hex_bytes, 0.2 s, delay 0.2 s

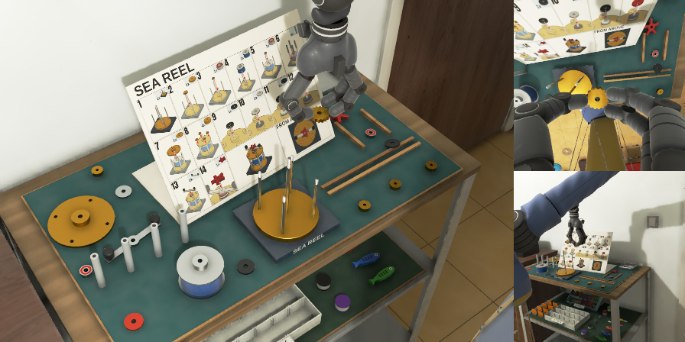R 126 812 936, 0 100 1, 90 -1 44, 26, tips 0 -29 159, 15 19 160, -15 19 160. Base. Camera 1039, 1 72 69, 100 -1 0

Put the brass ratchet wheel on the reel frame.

75A66E8237F27F2767ED5800800800800800800800800800800800800
